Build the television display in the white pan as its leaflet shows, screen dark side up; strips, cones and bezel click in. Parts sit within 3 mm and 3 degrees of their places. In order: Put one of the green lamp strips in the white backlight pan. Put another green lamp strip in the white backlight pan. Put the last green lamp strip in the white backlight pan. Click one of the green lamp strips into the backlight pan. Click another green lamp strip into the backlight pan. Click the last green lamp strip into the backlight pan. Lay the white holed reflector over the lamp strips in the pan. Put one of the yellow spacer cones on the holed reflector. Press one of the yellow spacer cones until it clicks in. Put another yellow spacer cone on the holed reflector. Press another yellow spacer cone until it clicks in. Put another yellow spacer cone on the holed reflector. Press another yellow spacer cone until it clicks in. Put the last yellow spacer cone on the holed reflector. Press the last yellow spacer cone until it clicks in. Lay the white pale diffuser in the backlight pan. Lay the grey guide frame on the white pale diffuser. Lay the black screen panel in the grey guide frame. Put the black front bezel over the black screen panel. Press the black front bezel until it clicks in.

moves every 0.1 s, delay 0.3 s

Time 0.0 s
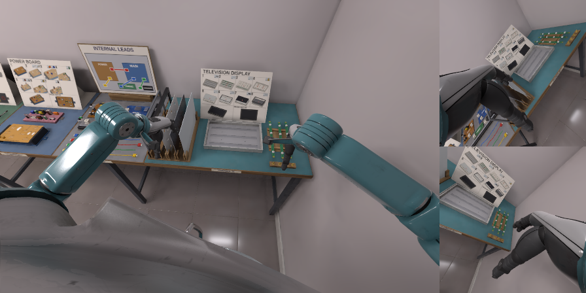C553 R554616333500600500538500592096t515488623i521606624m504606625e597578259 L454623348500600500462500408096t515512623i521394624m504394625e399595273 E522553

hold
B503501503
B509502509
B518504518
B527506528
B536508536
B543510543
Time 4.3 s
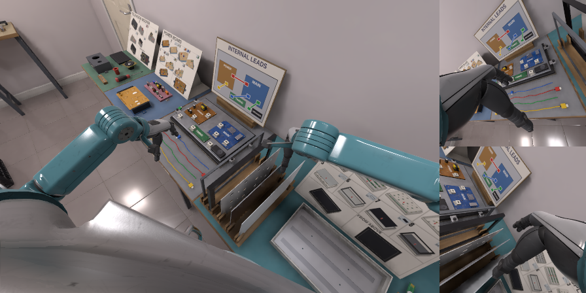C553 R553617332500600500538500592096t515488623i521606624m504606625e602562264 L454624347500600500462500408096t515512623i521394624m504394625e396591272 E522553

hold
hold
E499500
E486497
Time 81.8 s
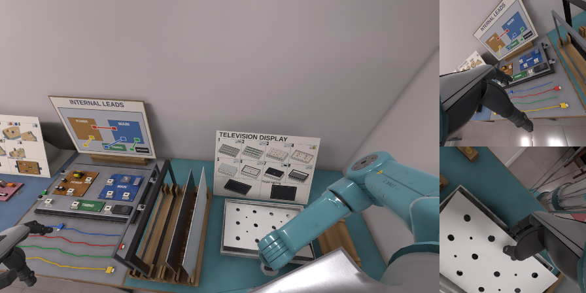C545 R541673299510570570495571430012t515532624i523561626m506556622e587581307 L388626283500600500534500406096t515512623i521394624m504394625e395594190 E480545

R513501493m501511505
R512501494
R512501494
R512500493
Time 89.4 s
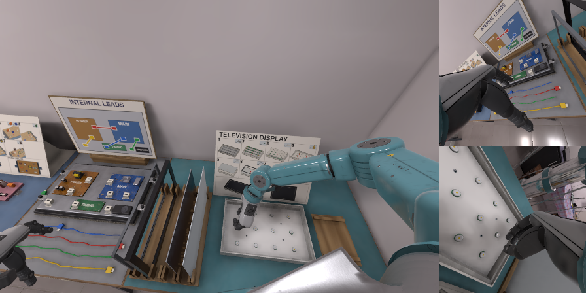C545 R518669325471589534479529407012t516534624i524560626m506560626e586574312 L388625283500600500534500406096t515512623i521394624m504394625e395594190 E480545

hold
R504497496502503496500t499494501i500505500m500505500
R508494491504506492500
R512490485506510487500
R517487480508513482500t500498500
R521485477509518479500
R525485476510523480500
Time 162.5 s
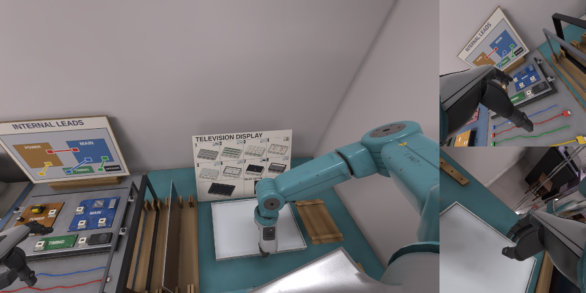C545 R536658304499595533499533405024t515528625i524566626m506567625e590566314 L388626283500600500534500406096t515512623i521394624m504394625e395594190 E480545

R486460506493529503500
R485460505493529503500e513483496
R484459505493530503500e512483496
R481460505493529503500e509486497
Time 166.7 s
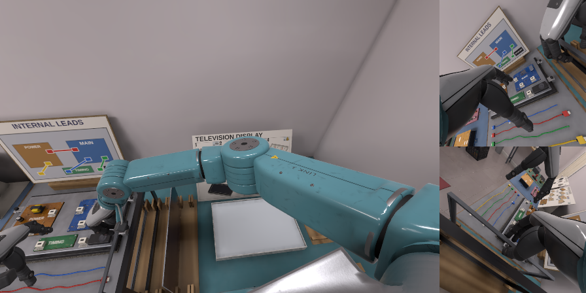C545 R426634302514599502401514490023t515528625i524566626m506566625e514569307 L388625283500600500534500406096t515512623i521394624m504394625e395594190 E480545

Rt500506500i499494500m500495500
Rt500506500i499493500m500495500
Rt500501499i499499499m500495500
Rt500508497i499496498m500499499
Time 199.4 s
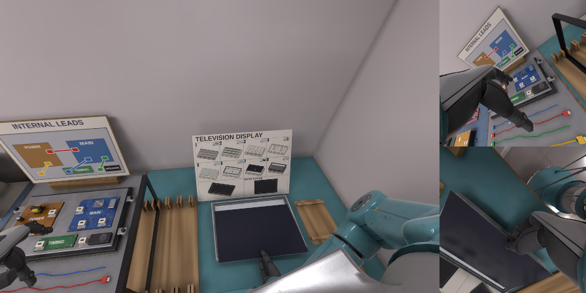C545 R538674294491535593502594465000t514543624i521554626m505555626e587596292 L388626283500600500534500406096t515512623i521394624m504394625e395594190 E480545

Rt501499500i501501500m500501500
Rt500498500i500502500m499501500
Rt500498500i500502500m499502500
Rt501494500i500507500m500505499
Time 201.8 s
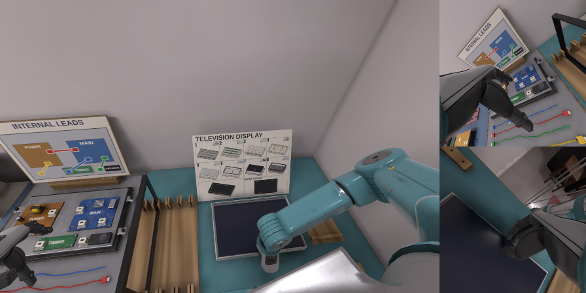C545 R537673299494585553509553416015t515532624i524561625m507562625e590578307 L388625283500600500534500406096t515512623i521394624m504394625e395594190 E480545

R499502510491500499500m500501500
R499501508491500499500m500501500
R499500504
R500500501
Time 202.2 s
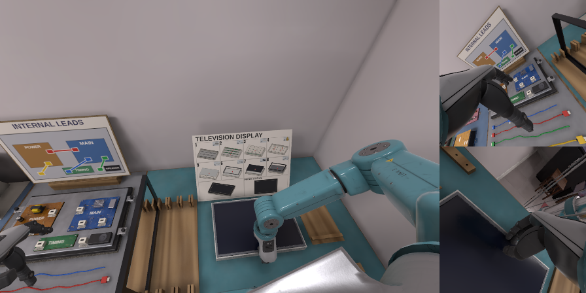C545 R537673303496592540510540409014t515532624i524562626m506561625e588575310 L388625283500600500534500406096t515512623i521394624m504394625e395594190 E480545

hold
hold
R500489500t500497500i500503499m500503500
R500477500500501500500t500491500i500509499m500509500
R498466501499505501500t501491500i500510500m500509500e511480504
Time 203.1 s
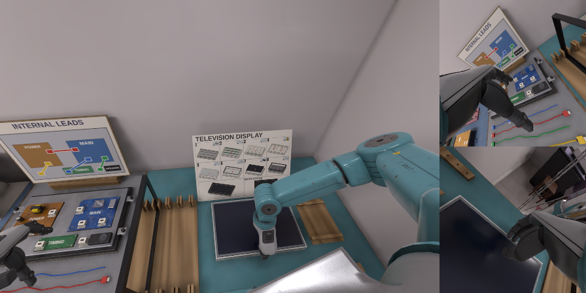C545 R537666304497594534508534406024t515527624i523566625m506567625e590569312 L388625283500600500534500406096t515512623i521394624m504394625e395594190 E480545

R485460505493529503500
R485460505493529503500
R485461505493529503500
R485461505494529503500
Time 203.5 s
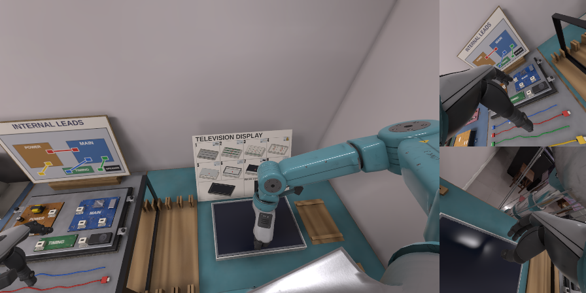C545 R532646305504596526475527407034t515523624i523571626m506571625e596562312 L388626283500600500534500406096t515512623i521394624m504394625e395594190 E480545

R482461504494529503500
R468465504495528502500e493489508
R453472503496526501500
R441484500498521499500
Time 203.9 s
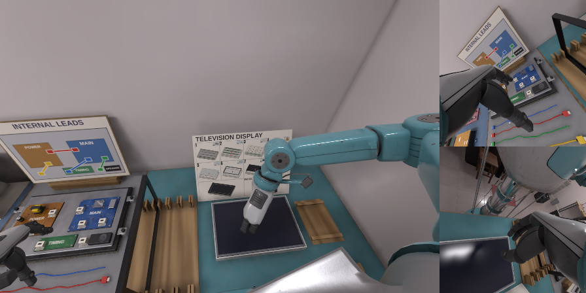C545 R526629307508599514437516424034t515522624i523571626m506571625e601556310 L388626283500600500534500406096t515512623i521394624m504394625e395594190 E480545

R435494498500516497500
R432498498502513496500
R431499498502512496500e429503519
R431500498502512497500e427502511
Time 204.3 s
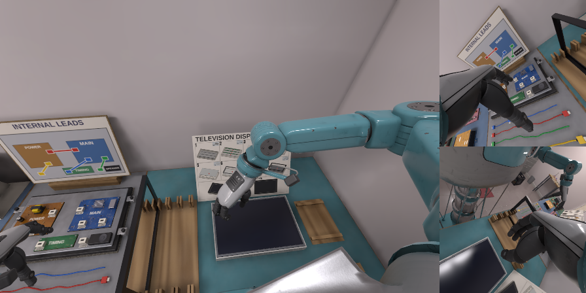C545 R507617308511599505413512453034t515522624i523571626m506571625e591554317 L388626283500600500534500406096t515512623i521394624m504394625e395594190 E480545

R432501498502512497500e429500504
R432501497502512497500
R433501498502511497500
R439505498502510497500
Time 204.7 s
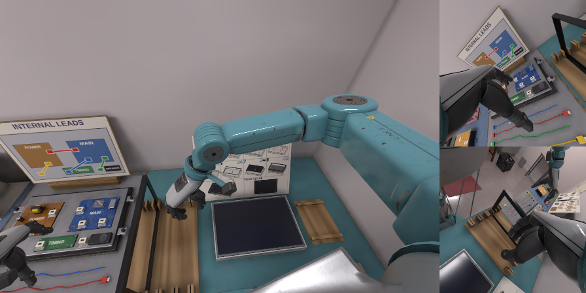C545 R478616307519598504407519470034t515522624i523571626m506571625e561556326 L388626283500600500534500406096t515512623i521394624m504394625e395594190 E480545

R449510498502508498500
R466515498502504499500
R482517499
R494512500
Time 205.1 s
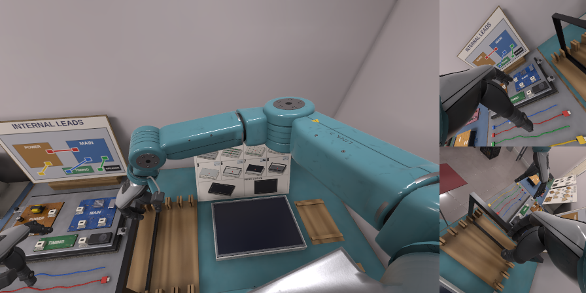C545 R450617306525597502404525486034t515522624i523571626m506571625e531556321 L388626283500600500534500406096t515512623i521394624m504394625e395594190 E480545

R499505501
hold
hold
hold
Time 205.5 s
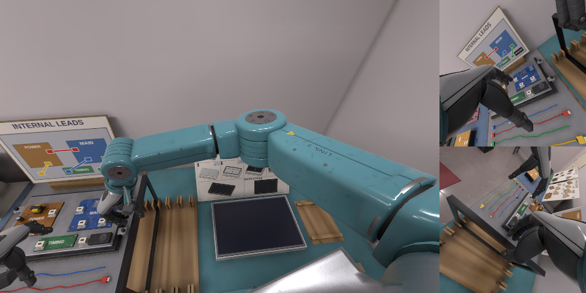C545 R440622305526596503404526490034t515522624i523572626m506571625e521559316 L388625283500600500534500406096t515512623i521394624m504394625e395594190 E480545

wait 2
R500507500
R500515500e500515495
R499517499e501516494
R499515500e500512495
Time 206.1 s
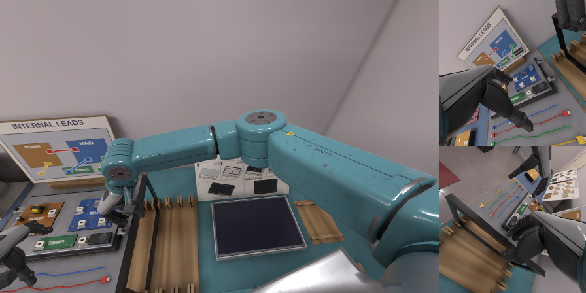C545 R440623305526597503404526490034t515522624i523572626m506571625e521559316 L388626283500600500534500406096t515512623i521394624m504394625e395594190 E480545

R500514500e500508496
R500513499
R500508500
hold
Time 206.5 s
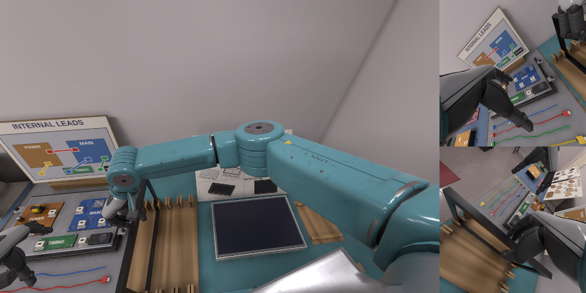C545 R440629305526597503404526490034t515522624i523572626m506571625e521565314 L388626283500600500534500406096t515512623i521394624m504394625e395594190 E480545

hold
Rt500502500i500497500m500498500
Rt500505500i500495500m500496500
Ri500495500m500496500
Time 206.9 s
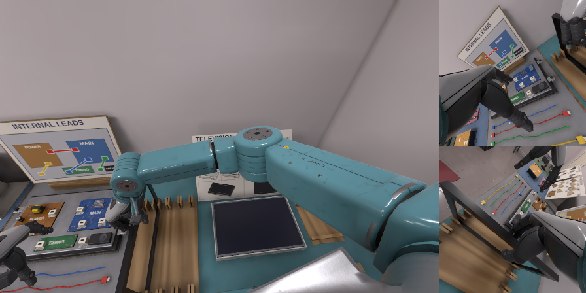C545 R440633305526597503404526490034t515522624i523572626m506571625e520567313 L388626283500600500534500406096t515512623i521394624m504394625e395594190 E480545

Rt500504500i500494500m500496500
Rt500503500i500494500m500496500
Rt500503500i500494500m500496500
Rt500503500i500494500m500495500
Rt500504500i500494500m500495500
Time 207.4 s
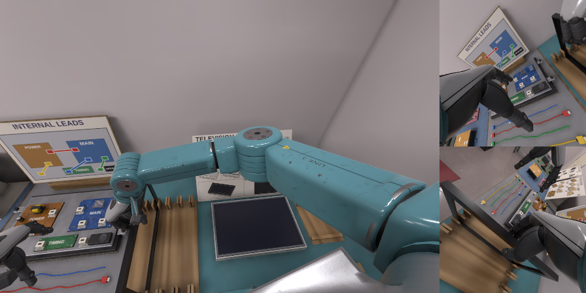C545 R440633305526597503404526490025t515527624i523566626m506567625e521567313 L388626283500600500534500406096t515512623i521394624m504394625e395594190 E480545

Ri500494500m500495500
Rt499504500i500494499m500495500
Rt499504500i500494499m500495500
Rt500504500i500495500m500495500
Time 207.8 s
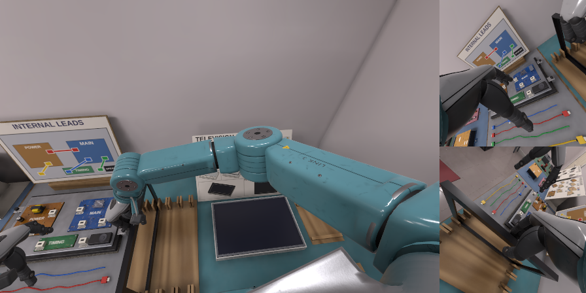C545 R440633305526597503404526490015t516530624i523559626m506561625e521567313 L388626283500600500534500406096t515512623i521394624m504394625e395594190 E480545

Rt500504500m500495500
Rt500499500i500501500m500495500
Rt501506498i499495498m500498499
Rt502514495i498491496m500496497
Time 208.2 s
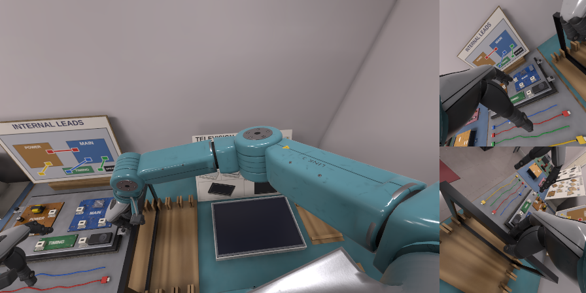C545 R440633305526597503404526490005t515535624i524553626m506555625e521567313 L388626283500600500534500406096t515512623i521394624m504394625e395594190 E480545

Rt502520492i497489495m499494495
Rt502518493i497490496
Rt502518493m499494497
Rt502518494
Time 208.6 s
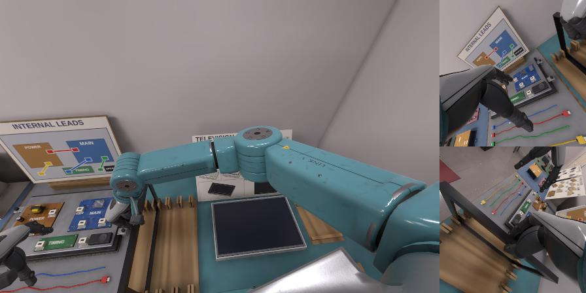C545 R440633305526597503404526490000t515536624i524552625m506551624e520567313 L388626283500600500534500406096t515512623i521394624m504394625e395594190 E480545

Ri498490496
R500498500
R500491500
R500483500499500502500
R501476500499500507500
R502472500499500512500
R503469501498500515500
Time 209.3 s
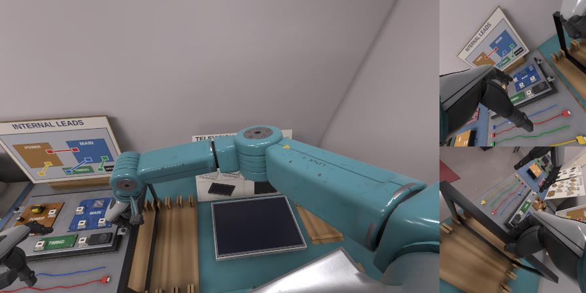C545 R440631305526597503404526490000t515537624i525551625m506551624e521566313 L388626283500600500534500406096t515512623i521394624m504394625e395594190 E480545

R503467500498500516500t502519493m500496498
R504462500499499511500e521488512
R509460501500497503500
R528474505502494494500
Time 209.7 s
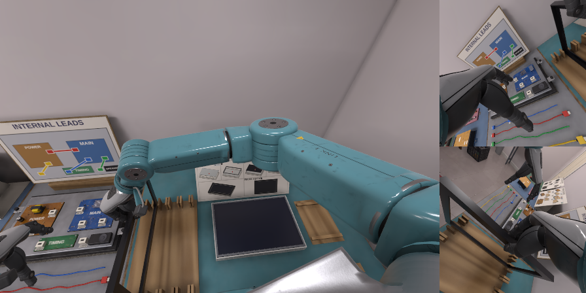C545 R440620305511599501401511490000t515536624i525552625m506550623e529564318 L388626283500600500534500406096t515512623i521394624m504394625e395594190 E480545

R548491508505490487500
R558503511506487484500
R559509510506486483500
R559511510506487483500
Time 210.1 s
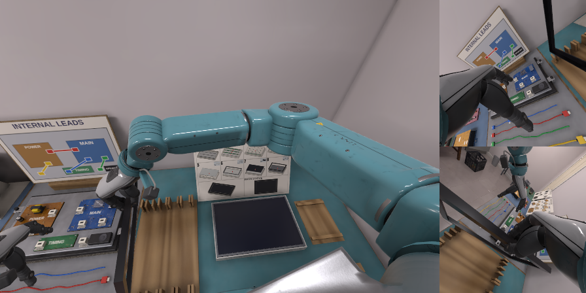C545 R446605306505600503401505486000t515537624i524550625m506551624e538557323 L388626283500600500534500406096t515512623i521394624m504394625e395594190 E480545

R559511510507487483500e527488504
R560511510507486482500e525487503
R560512509506486482500e524490501
R557513508507487483500
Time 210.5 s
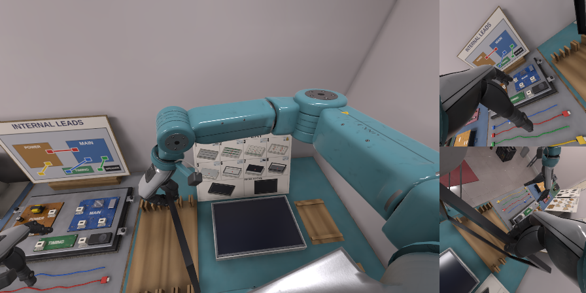C545 R471607311526596515409529469000t515537624i524550625m506551624e550553326 L388626283500600500534500406096t515512623i521394624m504394625e395594190 E480545

R554513507508486484500
R549515505509485486500
R543516502509484488500
R535517499510484490500
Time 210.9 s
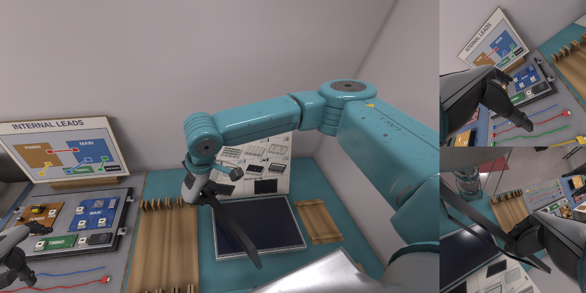C545 R494612315541586529424550458000t515537624i524550625m506551624e562549327 L388626283500600500534500406096t515512623i521394624m504394625e395594190 E480545

R528517497511483492500
R523517495511482493500
R520517494512482494500
R519517494512482495500
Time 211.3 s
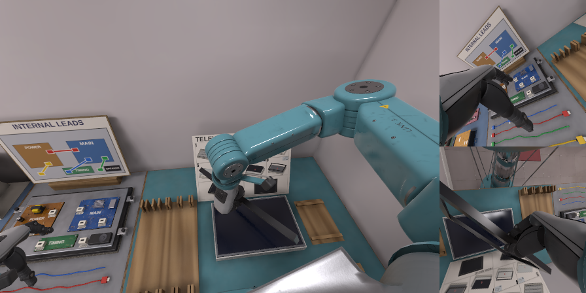C545 R516619317546571553448570451000t515537624i524550625m506551624e570549326 L388626283500600500534500406096t515512623i521394624m504394625e395594190 E480545

R519517494511482495500t502519492m500496498e500509499
R519517495511483495500
R519517495511483495500
R520518495511482495500e509521492
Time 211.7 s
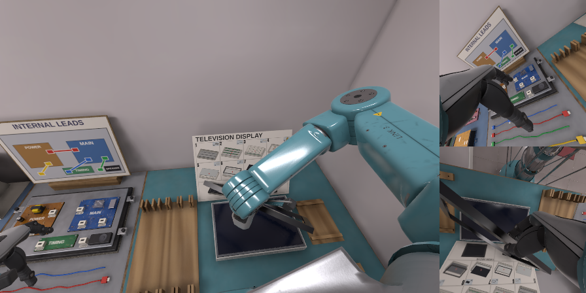C545 R525626316534556576468583453000t515537624i524550625m506551624e571553325 L388626283500600500534500406096t515512623i521394624m504394625e395594190 E480545

R520518495512482495500e518527488
R520517495511482496500e523526484
R519516495511483496500e525523483
R516513496509487496500e523518484
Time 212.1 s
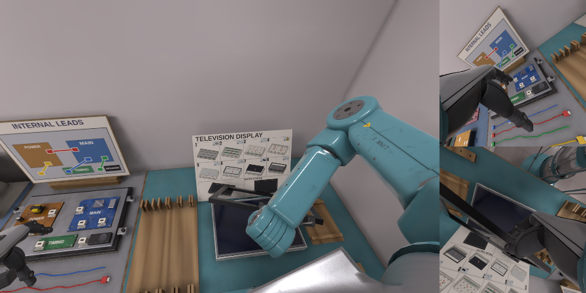C545 R533632314515540590486591462000t515537624i524550625m507552624e573559323 L388625283500600500534500406096t515512623i521394624m504394625e395594190 E480545

R511509498506491497500e518512487
R506505499503495499500e511506492
R502502500501498500500
hold
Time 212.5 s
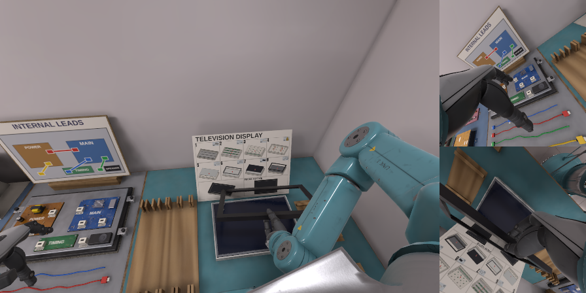C545 R540639313494525597500597475000t515537624i524550625m507552624e583569316 L388626283500600500534500406096t515512623i521394624m504394625e395594190 E480545

R499500500501500500500
hold
hold
hold
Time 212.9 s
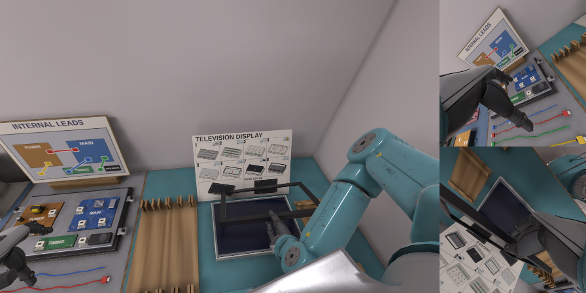C545 R541640312490523597502597477000t515537624i524550625m507552624e586570314 L388626283500600500534500406096t515512623i521394624m504394625e395594190 E480545

R496502498500499501500
R493504496501498503500t503519492i496491496m499496499e501508496
R492505494501498503500e503511493
R492505494501497503500e502510493
